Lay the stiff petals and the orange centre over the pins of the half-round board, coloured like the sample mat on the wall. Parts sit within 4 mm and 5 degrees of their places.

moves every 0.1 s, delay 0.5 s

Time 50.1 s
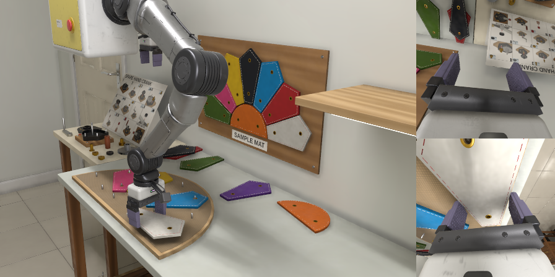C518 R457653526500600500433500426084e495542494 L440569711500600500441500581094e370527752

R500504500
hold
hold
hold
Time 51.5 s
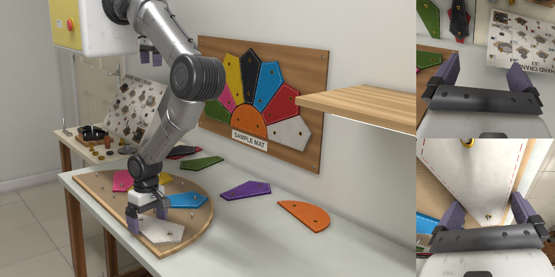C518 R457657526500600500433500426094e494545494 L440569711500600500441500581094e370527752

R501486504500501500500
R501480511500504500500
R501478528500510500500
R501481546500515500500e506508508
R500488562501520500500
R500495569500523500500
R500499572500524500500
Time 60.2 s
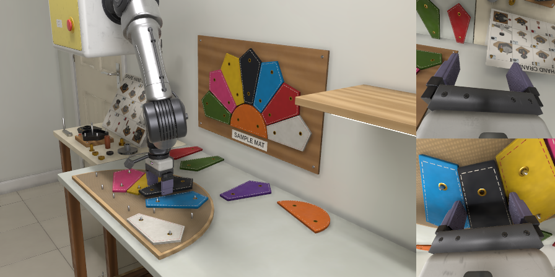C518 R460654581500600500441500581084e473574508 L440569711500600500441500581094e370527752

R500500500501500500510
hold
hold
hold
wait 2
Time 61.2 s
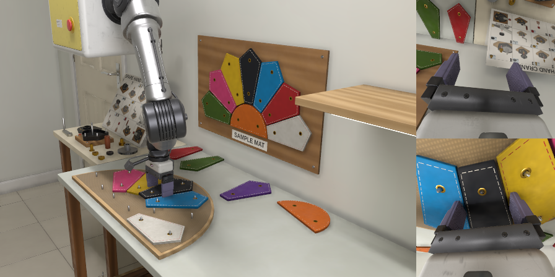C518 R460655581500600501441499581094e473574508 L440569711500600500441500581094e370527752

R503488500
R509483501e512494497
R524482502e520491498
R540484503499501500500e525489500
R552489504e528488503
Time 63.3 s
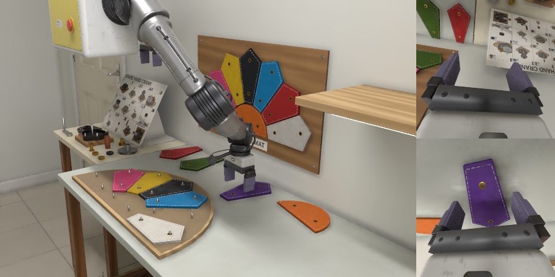C518 R527653586500600500444500583094e501567519 L440569711500600500441500581094e370527752

R500504500
R500508500500501500500
R500513501
R500516500
R500514500
R500509500
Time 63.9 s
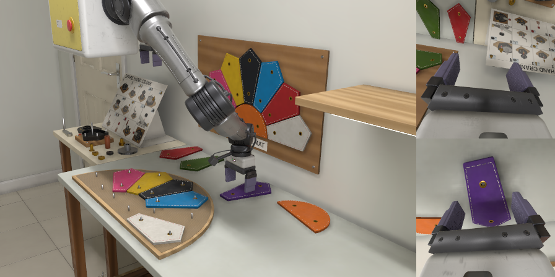C518 R527654586500600500444500583094e501568520 L440569711500600500441500581094e370527752

R500504500
hold
hold
R500500500500500500478
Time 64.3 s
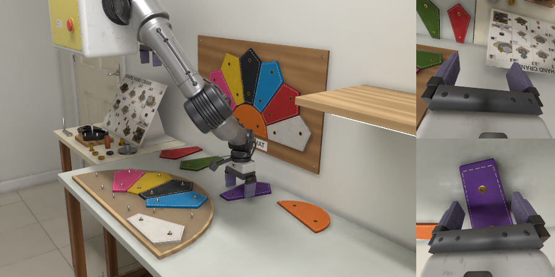C518 R527659586500600500445500584094e500571522 L440569711500600500441500581094e370527752

hold
hold
hold
hold
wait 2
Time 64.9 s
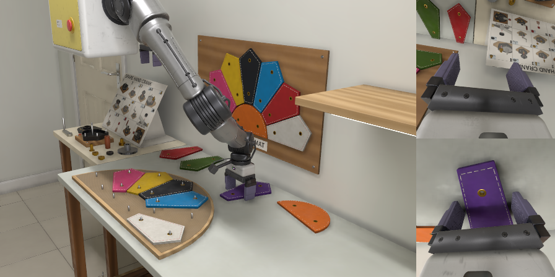C518 R527660586500600500445500584094e500571523 L440569711500600500441500581094e370527752

hold
R500497500
R499494500
R498486502
R495480507
R488479518500499500500
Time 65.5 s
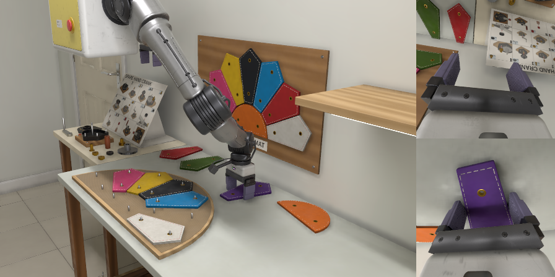C518 R527660586500600500445500584084e500571523 L440569711500600500441500581094e370527752

R480482529500498500500
R472489539500497500500
R469496544500497500500
R469504544500497500500
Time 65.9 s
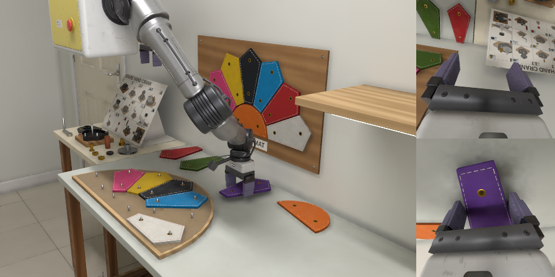C518 R526656587500600500445500584084e500570521 L440569711500600500441500581094e370527752

R471508540500497500500
R477510531
R483511523500499500500
R491512513500499500500
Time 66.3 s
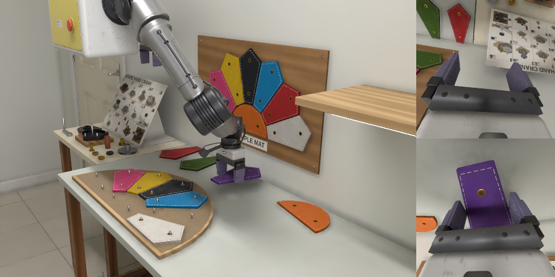C518 R517650600500600500442500582084e500572525 L440569711500600500441500581094e370527752

R495512506
R499511502
R499509500
R500507500
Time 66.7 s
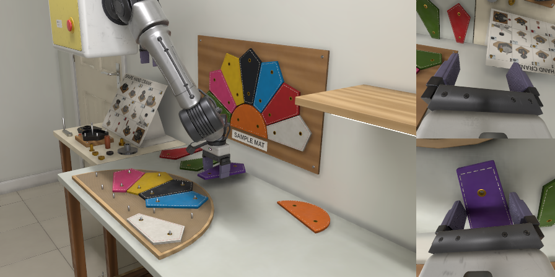C518 R506654616500600499440501580084e495582539 L440569711500600500441500581094e370527752

R500506500
R500504500
hold
hold
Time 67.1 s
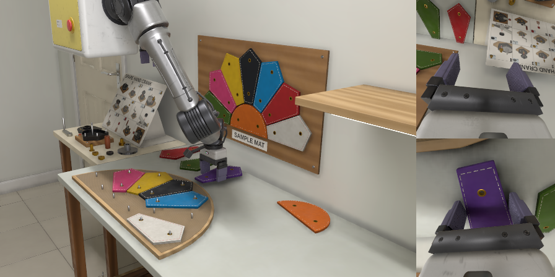C518 R505658617500600500439500580084e493584541 L440569711500600500441500581094e370527752

R500500500500500500510
hold
hold
hold
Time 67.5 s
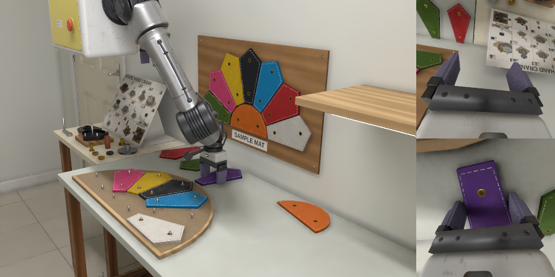C518 R505660617500600500439500579084e493585542 L440569711500600500441500581094e370527752

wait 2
R500497500
R500493500e505496498
R500484503
R499475510500500499500
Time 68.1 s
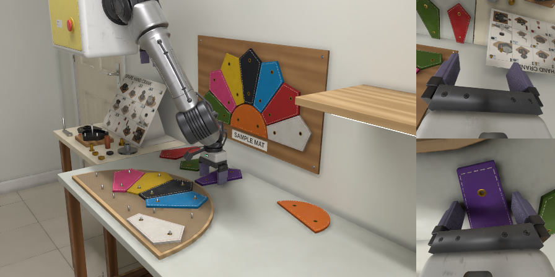C518 R505660617500600500439500579094e493585542 L440569711500600500441500581094e370527752

R497472526501501499500
R495474541501501499500
R493483555501501498500
R492492561502501498500
R491503562502501498500
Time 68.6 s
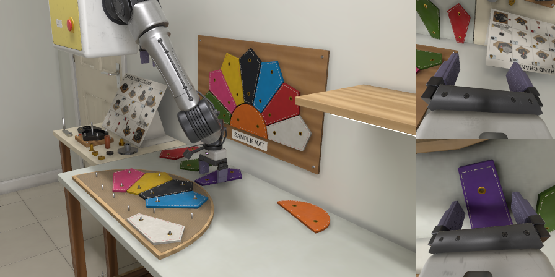C518 R505656618500600500439500579094e495583542 L440569711500600500441500581094e370527752

R492510556502501498500
R494513545
R496512532501500498500
R498508518
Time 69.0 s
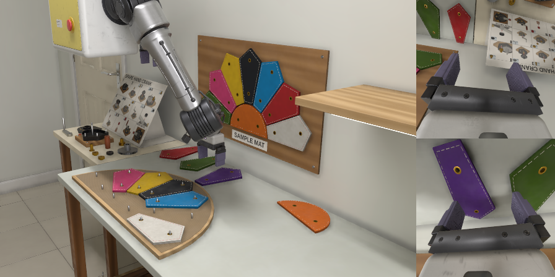C518 R502647636503600501440501580094e494587558 L440569711500600500441500581094e370527752

R499505509
hold
hold
hold
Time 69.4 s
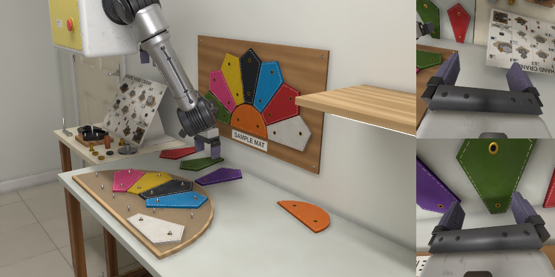C518 R499651658505600503441500581094e490589577 L440569711500600500441500581094e370527752

hold
hold
R501503500501501500500
R501507500
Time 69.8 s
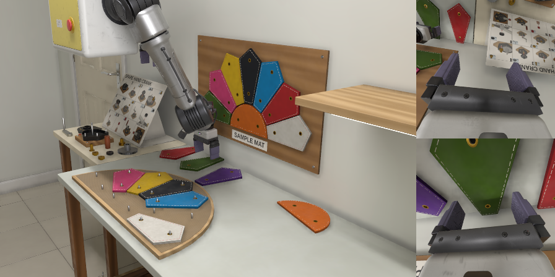C518 R499653661506600504441501581094e489589580 L440569711500600500441500581094e370527752

R501513500
R501516501
R500514501e500499505
R500509500
hold
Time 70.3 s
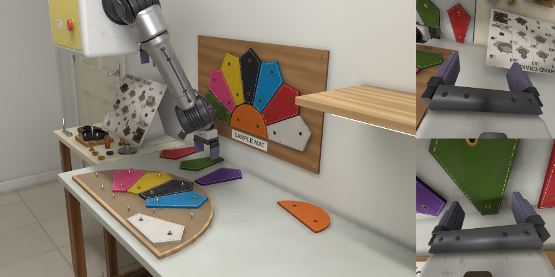C518 R499654661506600504442500581094e489589580 L440569711500600500441500581094e370527752

R500501500500501501500
hold
R500500500500500500500
R500500500500500500478
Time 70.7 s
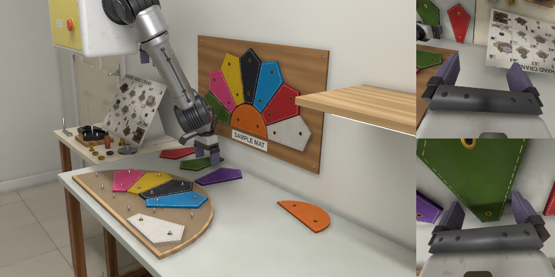C518 R499659661506600504442500581094e488589582 L440569711500600500441500581094e370527752

R500500500500500500500
hold
hold
hold
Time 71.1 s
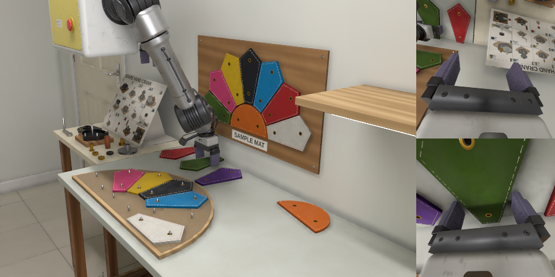C518 R500660661505600504442499582094e488589582 L440569711500600500441500581094e370527752

hold
hold
hold
R500497500
R500492499
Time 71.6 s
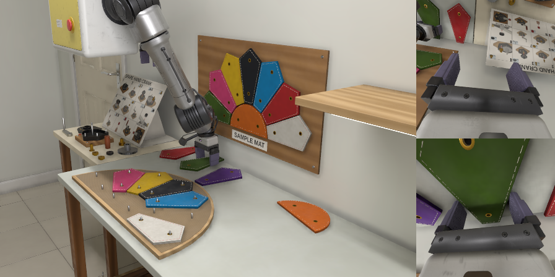C518 R499660661505600504442499582085e488589582 L440569711500600500441500581094e370527752

R497483497500502500500
R492475494500505500500
R479472485500511501500
R466474476499518501500
R454482467499525501500
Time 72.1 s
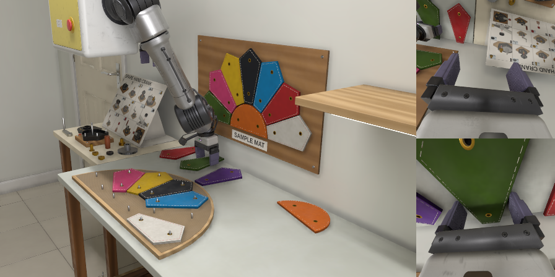C518 R499658661505600505442499582085e489589581 L440569711500600500441500581094e370527752

R448489463499529501500e463514464
R445496461500530501500
R445499461500530501500
R445501461499530501500
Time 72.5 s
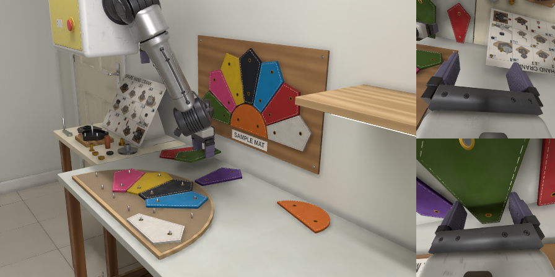C518 R494649657505600504452499588085e488590576 L440569711500600500441500581094e370527752

R446501462499530501500e448501466
R446500462499530501500e448497465
R446500461499530500500e446492465
R446501461499530500500e444487465
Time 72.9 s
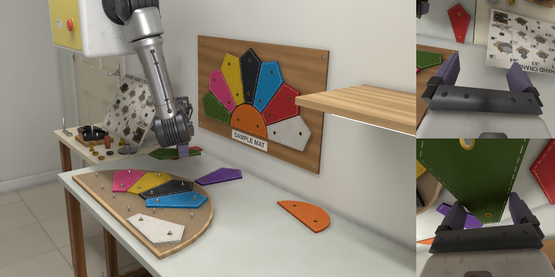C518 R473644642505600502491499600085e473596562 L440569711500600500441500581094e370527752

R446501462499530500500e445482466
R447501462499530499500e446478467
R447502462499530499500e448474468
R449505464499528499500e453472472
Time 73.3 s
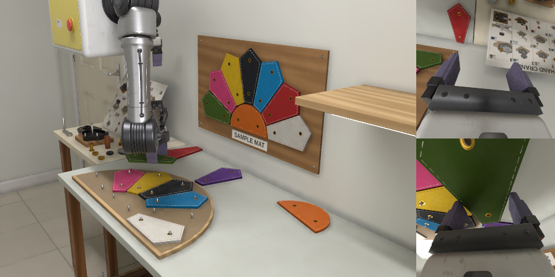C518 R448644624504600498539500592085e446596543 L440569711500600500441500581094e370527752

R454509467499525499500e460472477
R463511474500520499500e470477484
R473510481500515500500e479483489
R485507489500509500500e489490495
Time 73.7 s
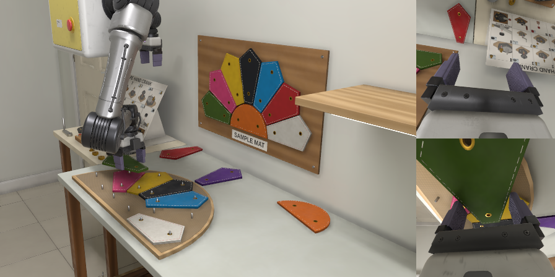C518 R425645608504600495574500567085e423587529 L440569711500600500441500581094e370527752

R493504495500505500500e495495498
hold
R499500499
hold
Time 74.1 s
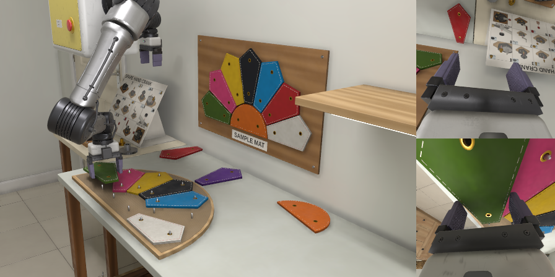C518 R409649597503600494591500542085e410577522 L440569711500600500441500581094e370527752

hold
hold
R500502501
R500504501
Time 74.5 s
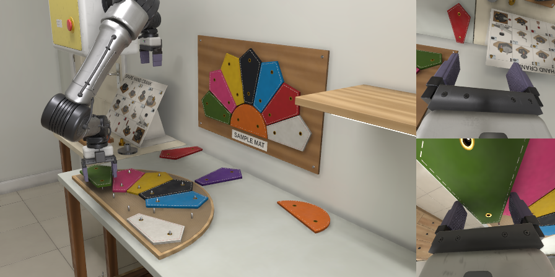C518 R407650595503600494592500538085e408576522 L440569711500600500441500581094e370527752

R500506501
R500506501
R500507500
R500507500e494499503
R500507500e490497504
R499505500e490496504
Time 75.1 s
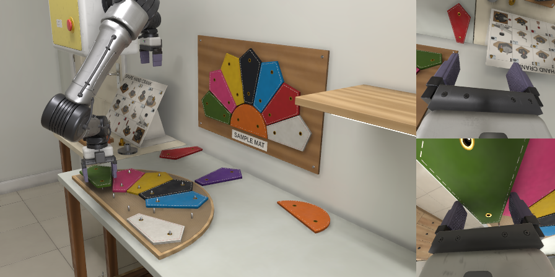C518 R407651595503600494592500538085e408576522 L440569711500600500441500581094e370527752

R500503500500500499500
hold
hold
R500500500500500500510
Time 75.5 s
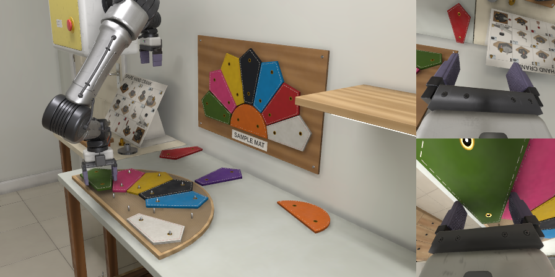C518 R407654596503600494592500538085e406576523 L440569711500600500441500581094e370527752

hold
hold
hold
hold
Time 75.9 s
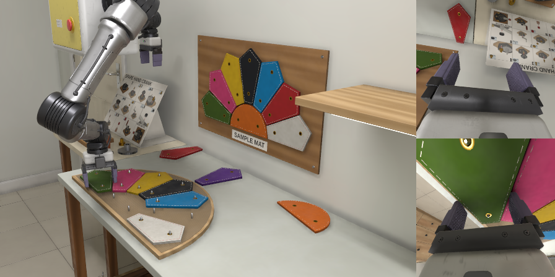C518 R407655596503600494592499538085e405575524 L440569711500600500441500581094e370527752

hold
R500497500
R501494501
R502488503500498500500
R506483508500495500500
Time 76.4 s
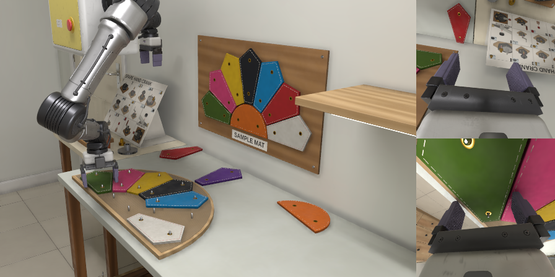C518 R407655596503600494592499538094e405575524 L440569711500600500441500581094e370527752

R515482522500488501500
R526484536500482501500e520524522
R535490549501476501500e530533533
R539495554501472501500e537535542
R540499556501470501500e541533548
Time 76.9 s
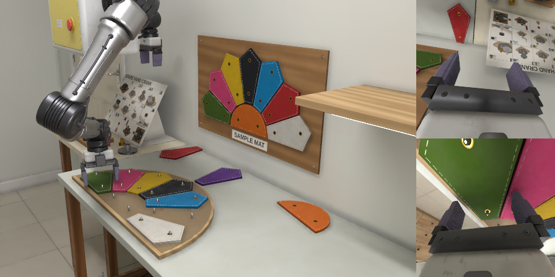C518 R408653596504600494592499539094e405575524 L440569711500600500441500581094e370527752

R540499557501470501500e544529550
R541500556500471500500e545524552
R541500556500471500500e546518553
R540500557501470500500e547512553
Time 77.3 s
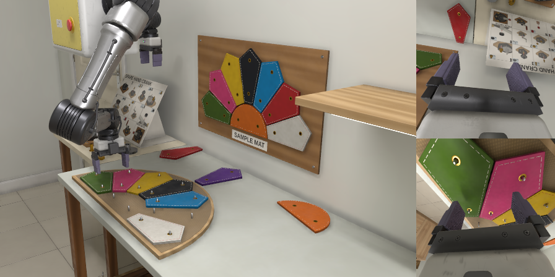C518 R419646612504600496577500564094e416587536 L440569711500600500441500581094e370527752

R540500557501470501500e547506553
R540500556500471500500e546501553
R541499556500471500500
R540500557501470500500
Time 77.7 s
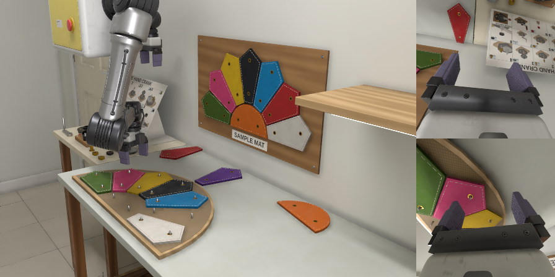C518 R436646635505600497543500590094e434597558 L440569711500600500441500581094e370527752

R540502556501471499500
R538507553501472499500
R534511548501475499500
R527512538501480499500
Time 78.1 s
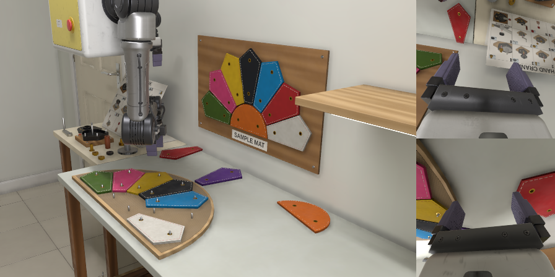C518 R451646656505600500507500600094e449598575 L440569711500600500441500581094e370527752

R520512528500485499500
R511509516500491500500
R505505507501496500500
R501502502
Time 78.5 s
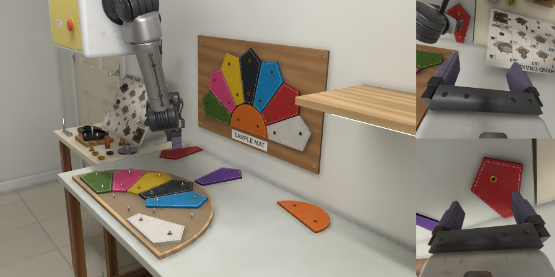C518 R469648682505600503461500592094e467590602 L440569711500600500441500581094e370527752

hold
R500500501500500500500
R500500500
hold
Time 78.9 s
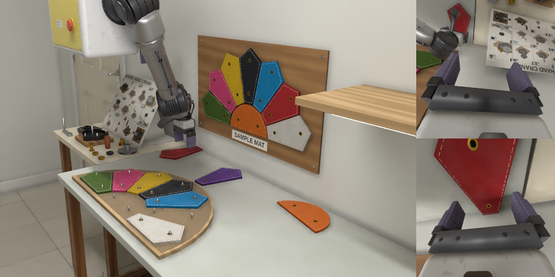C518 R476652693505600504445500583094e470585612 L440569711500600500441500581094e370527752

hold
R501503500
R501508500
R501513500e501496506
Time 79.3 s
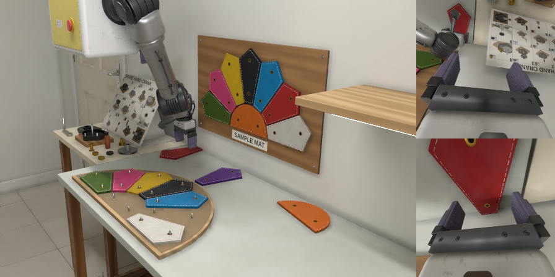C518 R477652693505600504444500583094e470585612 L440569711500600500441500581094e370527752

R501516500e503494508
R501514500e504494507
R501509500e503496505
R500504500e502499503
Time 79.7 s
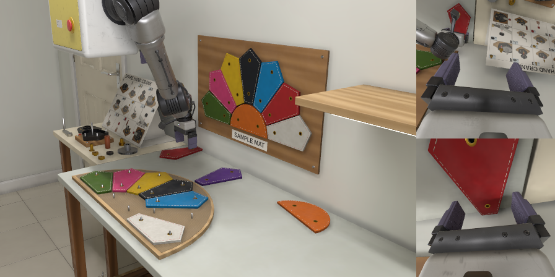C518 R477654693505600504444499583094e470584612 L440569711500600500441500581094e370527752

R500501500
hold
hold
R500500500500500500478
